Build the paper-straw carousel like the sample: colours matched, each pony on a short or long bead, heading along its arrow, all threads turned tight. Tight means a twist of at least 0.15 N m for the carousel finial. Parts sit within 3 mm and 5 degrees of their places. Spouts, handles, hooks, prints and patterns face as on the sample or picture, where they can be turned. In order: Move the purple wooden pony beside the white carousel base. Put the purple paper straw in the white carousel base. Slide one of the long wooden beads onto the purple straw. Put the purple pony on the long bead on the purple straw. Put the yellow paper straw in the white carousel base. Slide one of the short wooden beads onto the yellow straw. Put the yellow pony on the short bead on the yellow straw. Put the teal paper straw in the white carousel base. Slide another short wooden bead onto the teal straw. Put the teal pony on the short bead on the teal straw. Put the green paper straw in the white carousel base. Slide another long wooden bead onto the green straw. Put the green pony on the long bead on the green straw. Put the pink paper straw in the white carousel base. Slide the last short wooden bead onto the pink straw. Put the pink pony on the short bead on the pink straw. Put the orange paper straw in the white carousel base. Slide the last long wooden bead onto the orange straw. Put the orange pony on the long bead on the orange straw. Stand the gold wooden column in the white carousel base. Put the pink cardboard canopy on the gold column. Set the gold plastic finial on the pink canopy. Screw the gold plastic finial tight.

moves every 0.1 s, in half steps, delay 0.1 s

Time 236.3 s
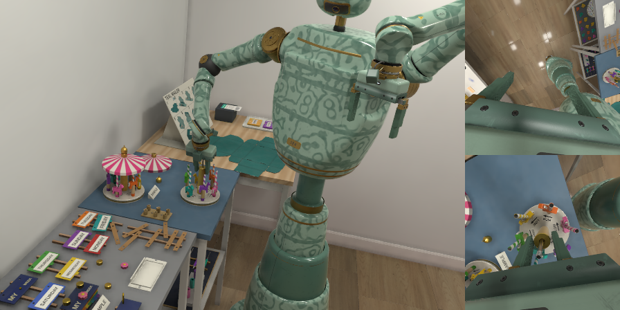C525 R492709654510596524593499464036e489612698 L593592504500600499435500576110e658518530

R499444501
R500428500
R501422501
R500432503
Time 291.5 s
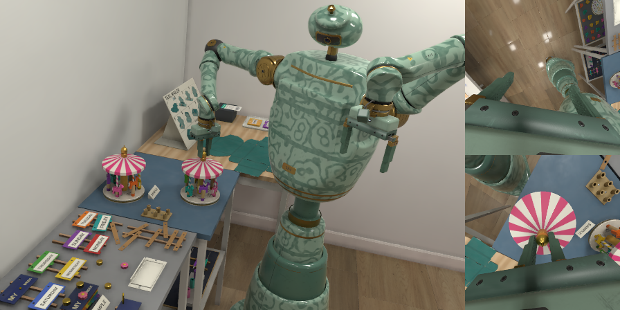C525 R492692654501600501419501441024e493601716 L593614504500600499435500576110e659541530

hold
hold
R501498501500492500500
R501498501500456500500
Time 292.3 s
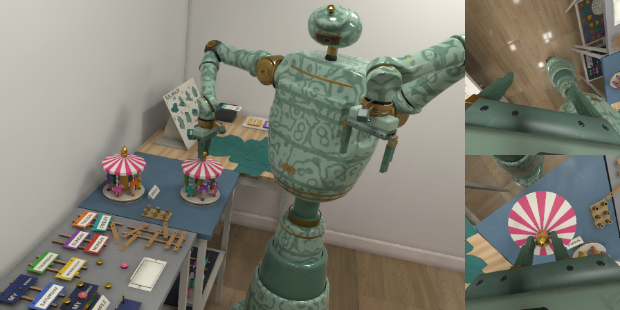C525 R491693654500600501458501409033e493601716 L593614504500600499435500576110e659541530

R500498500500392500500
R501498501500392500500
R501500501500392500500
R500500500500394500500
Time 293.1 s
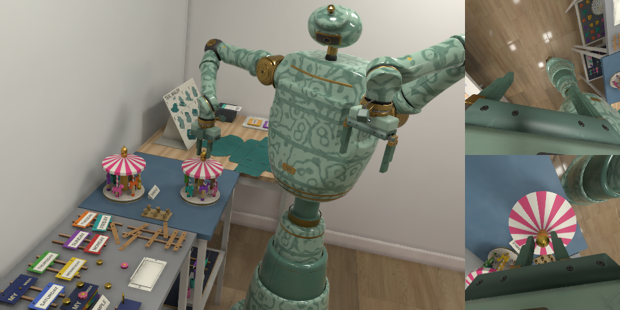C525 R492692654500600500591500458033e493600716 L593614504500600499435500576110e659541530

R500498500500392500500
R500498500501392501500
R500498500501392501500
R500500500500392500500
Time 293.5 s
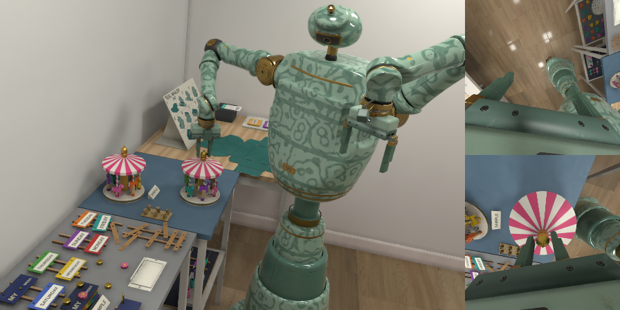C525 R491692654500600500594499535033e493600716 L593614504500600499435500576110e659541530

R501500501500392500500
R501500501500394500500
R500498500500394500500
R500498500500392500500
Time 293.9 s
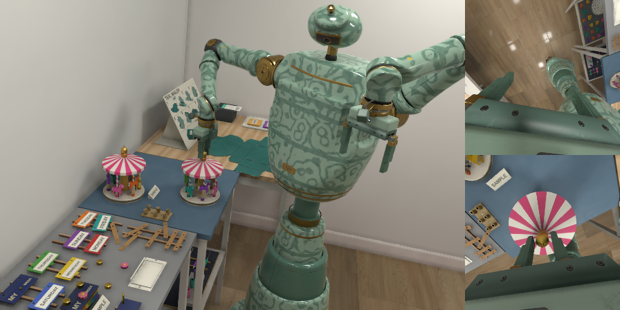C525 R492692654501600500542499591033e493600716 L593614504500600499435500576110e659541530

R500498500500392500500
R500498500500392500500
R500500500500392500500
R500500500500392500500
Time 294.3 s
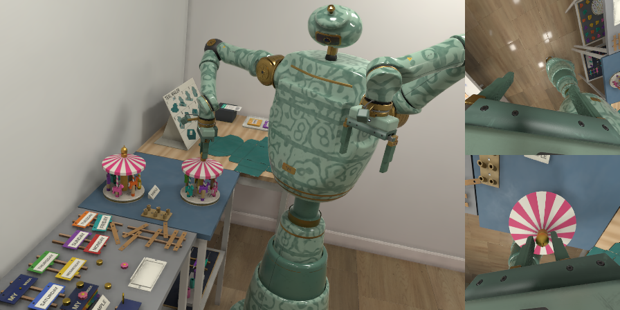C525 R492692654501600501466500594033e492600716 L593614504500600499435500576110e659541530

R500500500500392500500
R500498500500392500500
R500498500500394500500
R501498501500394500500
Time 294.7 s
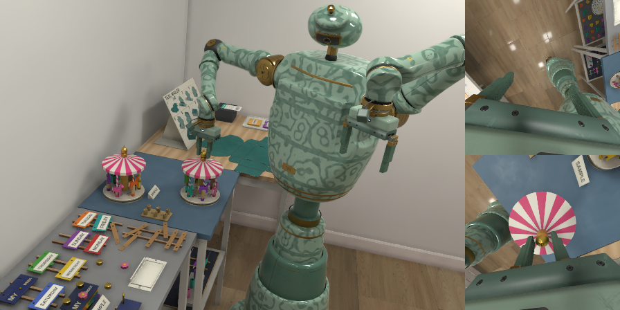C525 R491692654501600501409500542033e492600716 L593614504500600499435500576110e659541530

R501500501500400500500
R500500500500434500500
hold
hold
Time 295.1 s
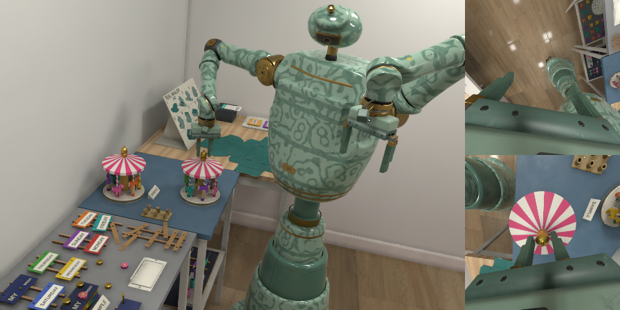C525 R492692654500600501403501477033e492600716 L593614504500600499435500576110e659541530

R500500500500500500494
hold
R500498500500500500494
hold
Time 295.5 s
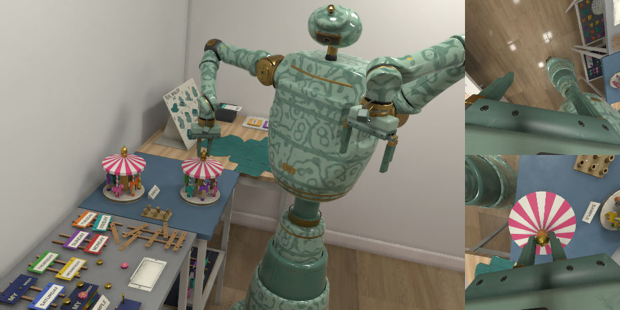C525 R491692654500600501403501475027e492600716 L593614504500600499435500576110e659541530

R500498500500502500494
R500502500
R500504500500508500500
R500506500500540500500
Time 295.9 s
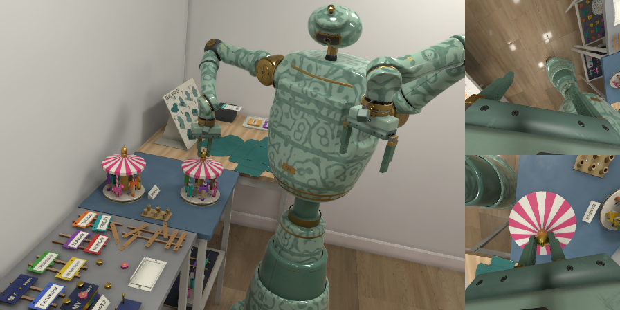C525 R492692654500600501403501476024e492600716 L593614504500600499435500576110e659541530

R500506500500578500500
R500504500500600500500
R500504500500604500500
R500504500500604500500
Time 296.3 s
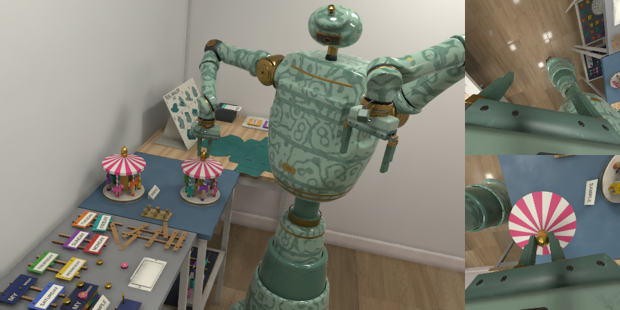C525 R492692654501600501402500521024e492601716 L593614504500600499435500576110e659541530

R500504500499604501500
R500504500499604501500
R501502501500604500504
R501502501500604500500
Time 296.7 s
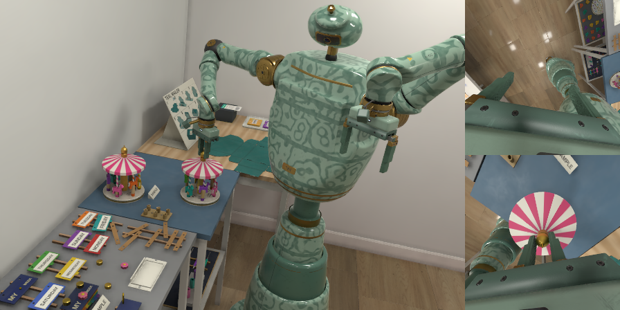C525 R491692654500600500442500581025e492600716 L593614504500600499435500576110e659541530

R501502501500604500500
R501502501500604500500
R500500500500604500500
R500500500500604500500
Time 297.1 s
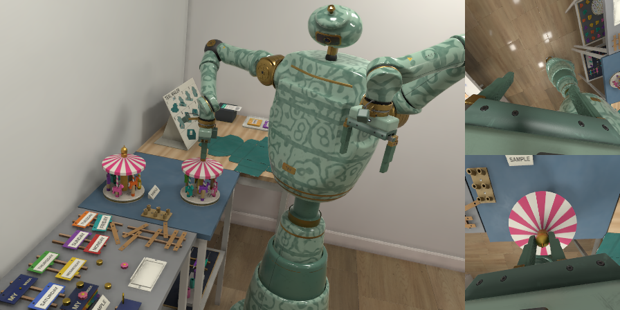C525 R492693654500600501513499599025e492601716 L593614504500600499435500576110e659541530

R500500500499604499500
R500500500499602499500
R500500500500596500500
R500500500500562500500
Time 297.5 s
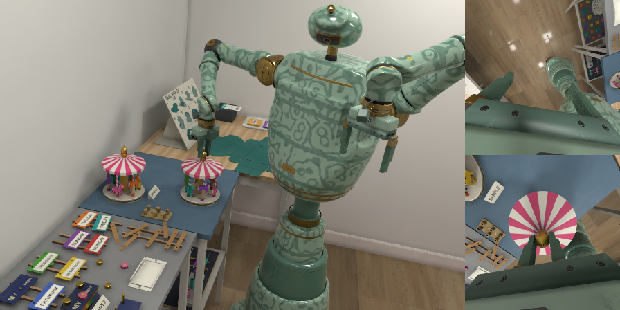C525 R491693654501600500576499564025e492600716 L593614504500600499435500576110e659541530

R500500500500524500500
hold
R500500500500502500500
R500500500500502500536
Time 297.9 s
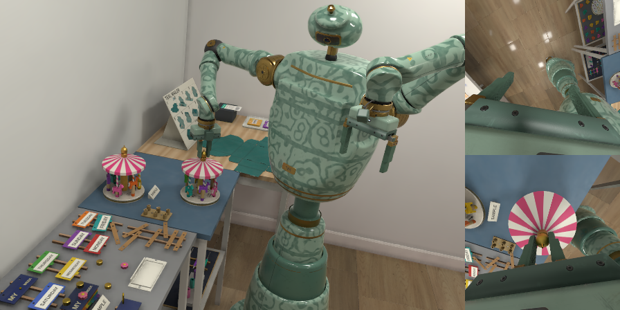C525 R492693654501600500591499542024e492601716 L593614504500600499435500576110e659541530

hold
hold
hold
R501498501
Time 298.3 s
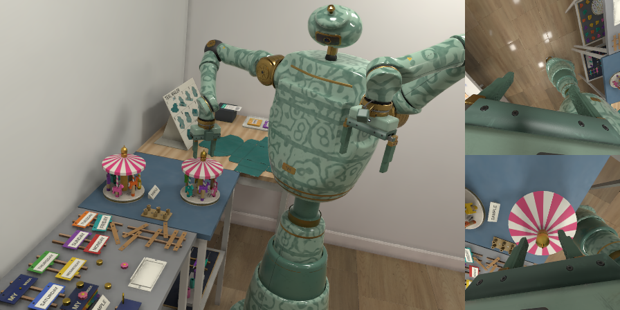C525 R491693654501600500591499541060e493601716 L593614504500600499435500576110e659541530

R501488501
R500476500
R499458499
R500446500
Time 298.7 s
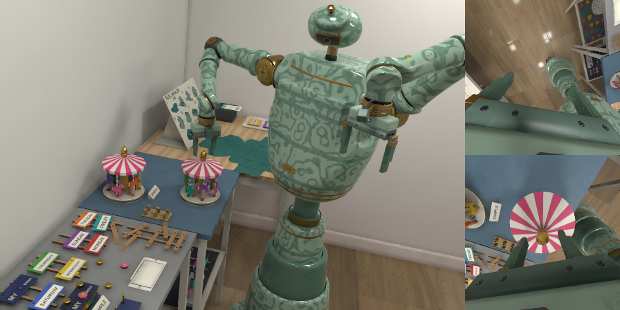C525 R491689654501600501591499541060e492598716 L593614504500600499435500576110e659541530

R501442501
R501444501500500500510e513444499
R500458500e511462500
R497474500
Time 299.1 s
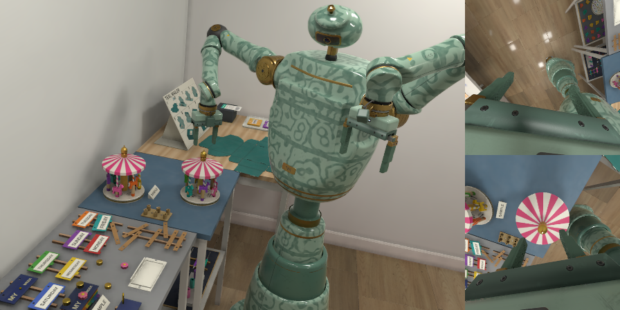C525 R491678654500600500591500541070e494585715 L593614504500600499435500576110e659541530

R497488500
hold
hold
hold
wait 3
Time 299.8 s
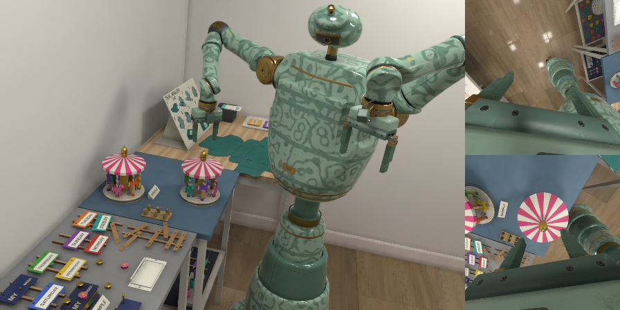C525 R491675654500600501591499541070e495582715 L593614504500600499435500576110e659541530

L500498500
R500490503e489446471 L500490500e501492501
R501476501e479388434 L501476501e501476501
R504460499e482380432 L503460500e501460501
R504448496e494406459 L501450499e501454504
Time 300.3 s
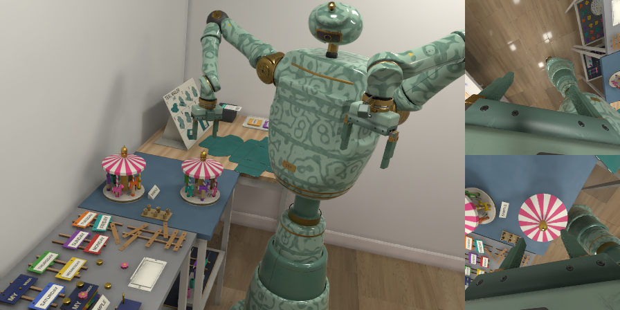C525 R491672654500600501591499541070e493571709 L593611504500600499435501576110e659539530

R501446499e505428482 L501446501e500454506
R500454503e503444492 L500452503e500458503
R500458503e502450493 L499458501e500458500
R500460500e499454493 L499462499e500458497
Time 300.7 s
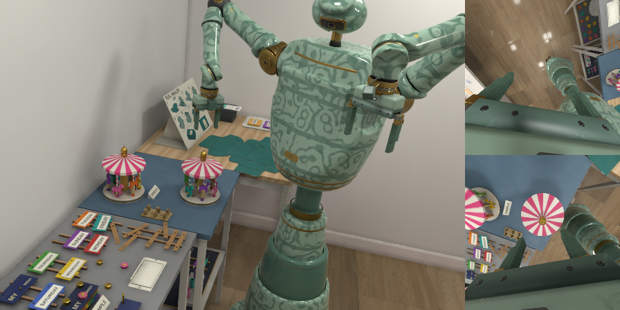C525 R492661654500600501591499541070e493554702 L593600504500600499435501576110e659529531

R499458499e499452493 L501460499e500458500
R500458500e499450490 L500458500e500458500
R500462500e497454489 L501462501e500460497
R500474500500498500500e490466490 L500474500e499464493
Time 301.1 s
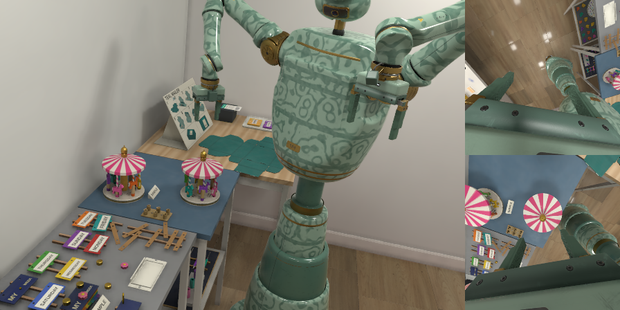C525 R491653654500600501591499541070e492544701 L593591504500600499435501576110e659520531

R500488500e492480491
Re497492494
hold
hold
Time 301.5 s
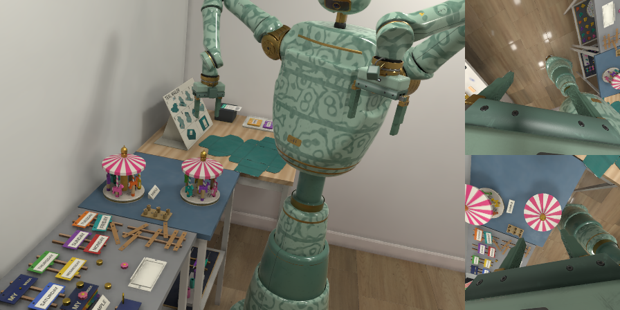C525 R491651654501600501591499541070e491539699 L593590504500600499435500576110e658515530

hold
hold
L500498500
hold
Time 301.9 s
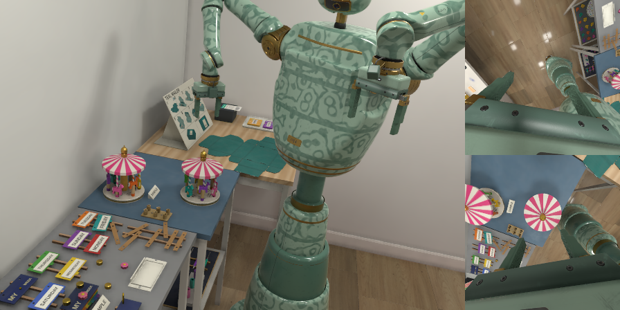C525 R491650654501600501591499541070e491539699 L593589504500600499435500576110e658515530

hold
hold
hold
hold
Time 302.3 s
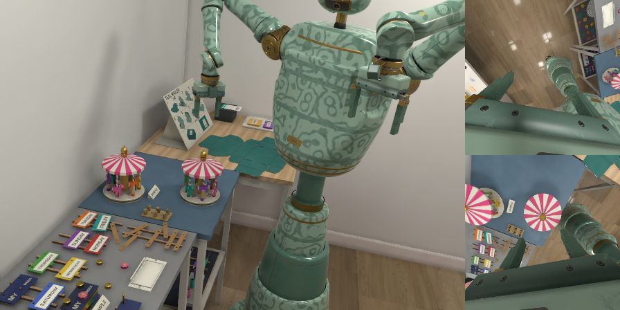C525 R491650654500600501591499541070e491539699 L593589504500600499435500576110e658515530

hold
hold
hold
hold
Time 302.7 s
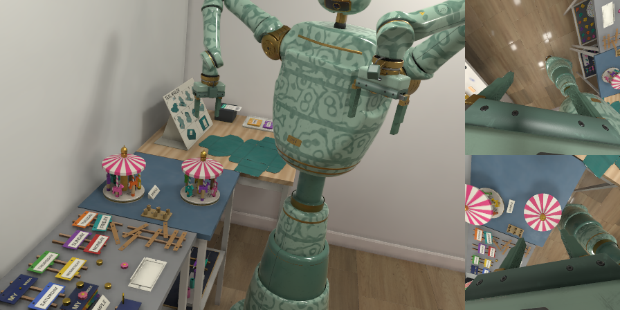C525 R491650654500600501591499541070e491539699 L593589504500600499435500576110e658515530

done
